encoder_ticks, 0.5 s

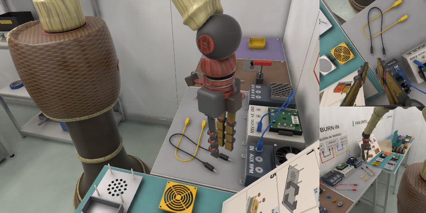R joints 49 41 39 58 1 38 2, 493 -533 110, 5 -4 -100, 79 61 1, 29. Torso joints 425. Base. Camera 351 -932 541, 1 81 -58, 99 -8 -10
2611,2519,2486,2710,2061,2481,2070,29,425,0,0,2048

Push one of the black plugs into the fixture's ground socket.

2607,2526,2487,2706,2046,2473,2082,29,425,0,0,2048
